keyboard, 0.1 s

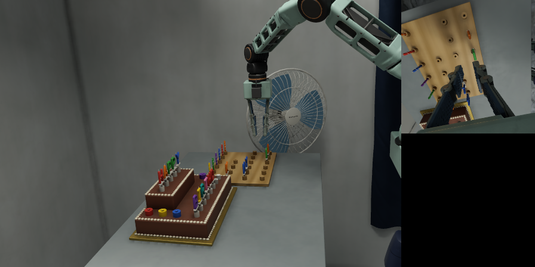R 185 391 1381, 0 100 -1, 96 0 -27, 24. Base. Camera 539, -2 27 96, 100 8 0

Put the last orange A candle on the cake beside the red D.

> d9 f8 w13
